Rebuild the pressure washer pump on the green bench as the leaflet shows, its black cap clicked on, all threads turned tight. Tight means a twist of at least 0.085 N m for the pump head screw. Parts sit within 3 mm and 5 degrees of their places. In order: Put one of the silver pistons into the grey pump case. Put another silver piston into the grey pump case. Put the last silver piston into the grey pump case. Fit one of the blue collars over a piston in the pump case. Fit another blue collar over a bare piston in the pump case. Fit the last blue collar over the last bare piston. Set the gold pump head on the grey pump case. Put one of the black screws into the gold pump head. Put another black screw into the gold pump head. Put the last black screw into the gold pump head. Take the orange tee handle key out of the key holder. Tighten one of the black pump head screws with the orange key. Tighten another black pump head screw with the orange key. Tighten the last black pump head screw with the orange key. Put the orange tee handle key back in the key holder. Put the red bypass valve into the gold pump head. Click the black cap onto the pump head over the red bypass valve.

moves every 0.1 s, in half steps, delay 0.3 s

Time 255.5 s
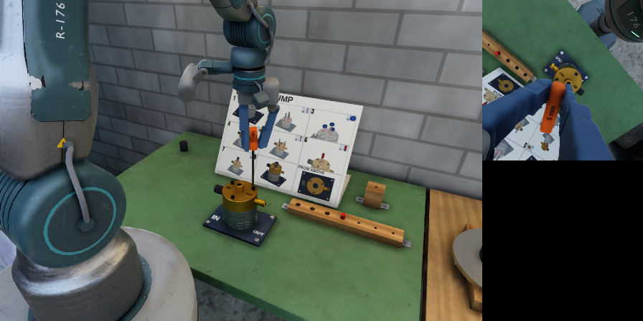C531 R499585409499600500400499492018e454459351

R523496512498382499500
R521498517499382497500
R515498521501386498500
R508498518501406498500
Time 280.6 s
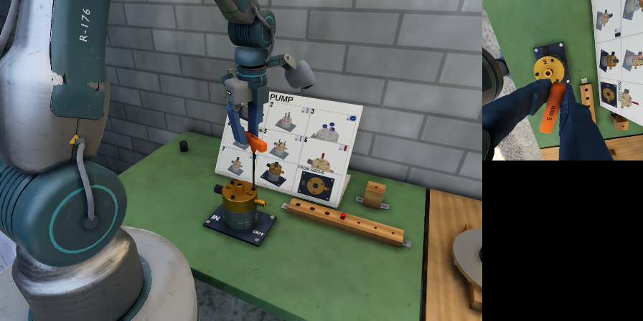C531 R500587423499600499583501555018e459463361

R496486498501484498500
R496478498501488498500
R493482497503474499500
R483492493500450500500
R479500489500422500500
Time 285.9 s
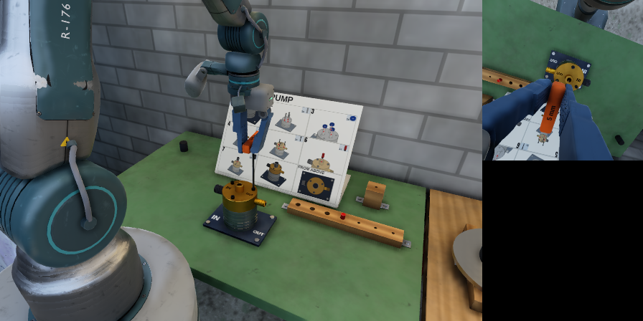C531 R496587411500600500412500548018e455459353

R494498515504566500500
R496498516504568500500
R498498516504566500500
R501498513504558502500
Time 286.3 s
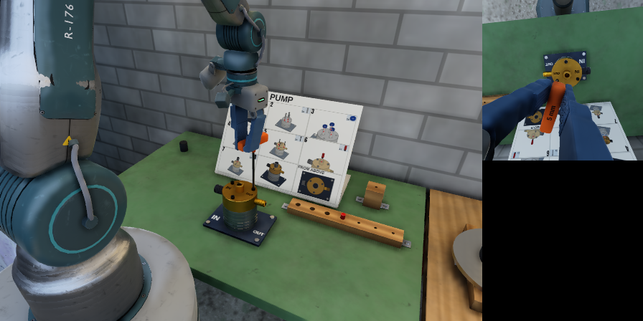C531 R495587414499600499441500581018e455460355

R500498511504546500500
R500498506503530499500
R498498504503516499500
hold
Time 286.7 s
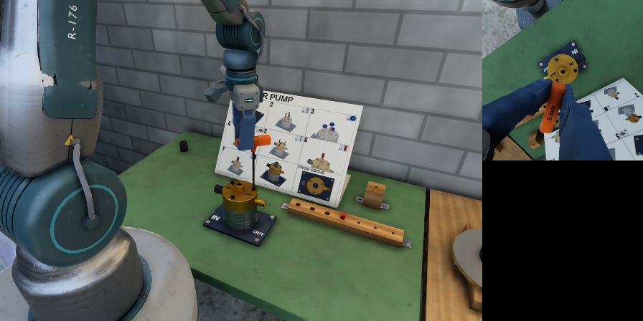C531 R494587417499600499479501598018e455461357

hold
R498496499503494499500
R497494497503486499500
R497486497503486499500
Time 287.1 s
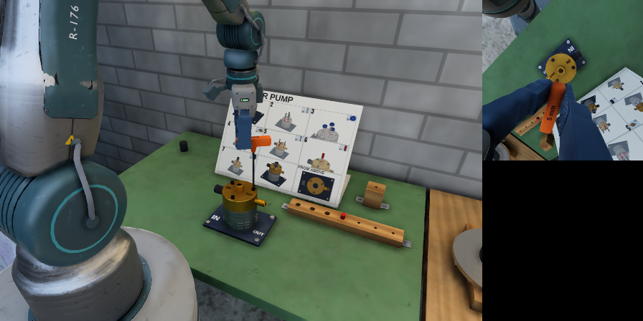C531 R495587418499600499492501600018e455461357

R501476498
R517474501503492499500
R539480501500486500500
R571488506500468500500
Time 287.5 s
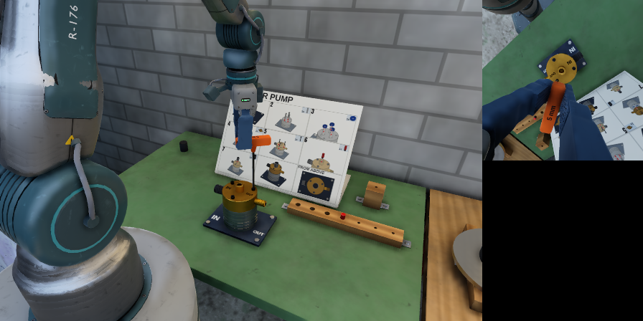C531 R494587417500600499486501599018e455460356

R596496510500452500500
R608500511498438499500
R611502510499432497500
R603502508501430498500
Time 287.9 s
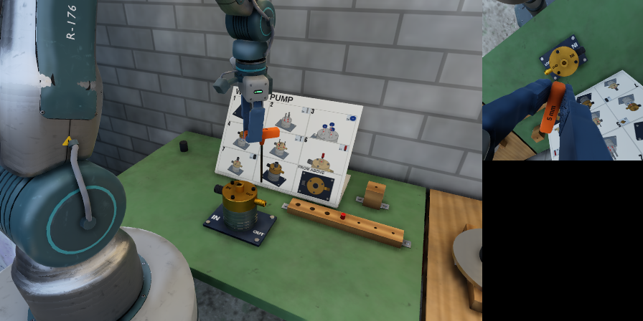C531 R502583419500600501474499597018e457461356

R592502508501430498500
R585502510501428498500
R579502507500428496500
R575502508501428498500
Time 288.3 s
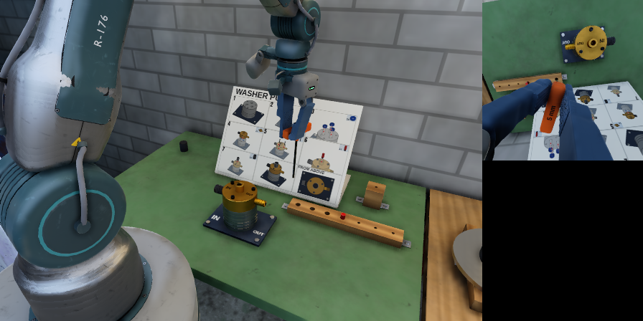C531 R524584421499600500435499576018e469466363

R573502507501428498500
R573504507501428498500
R573504507499428497500
R573504507499430497500
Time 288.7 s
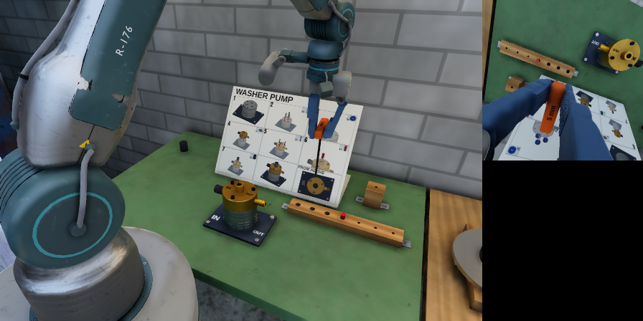C531 R540585423499600500406499535018e479472367

R577504508501430498500
R580506510501428498500
R585510510501428498500
R593514511501428498500
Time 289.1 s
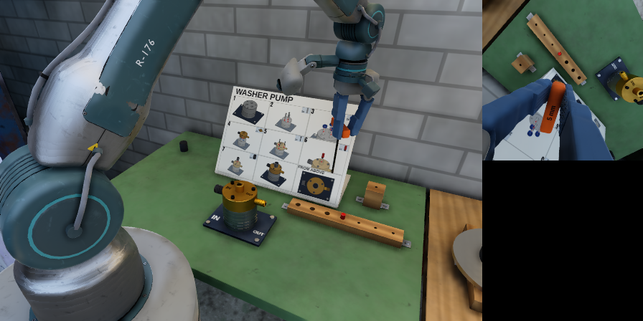C531 R556586424499600500401499485018e489480370

R602518510501430498500
R604528511502436496500
R596536510500444496500
R566538508500460496500
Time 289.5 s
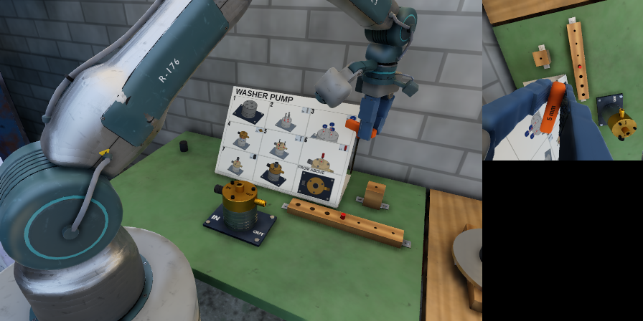C531 R573589427498600500420499440018e501492374

R535532504501476498500
R511518500501490498500
R501506498501496498500
hold
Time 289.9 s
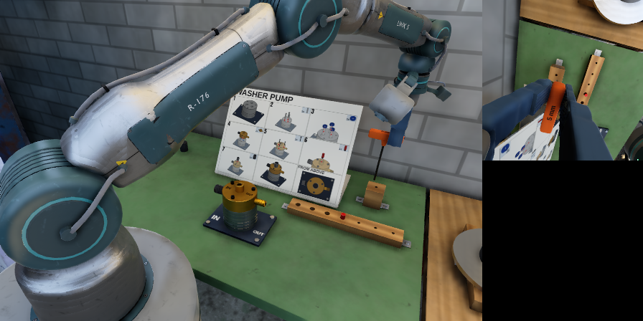C531 R593596429499600500450499414018e514513378

hold
hold
hold
hold
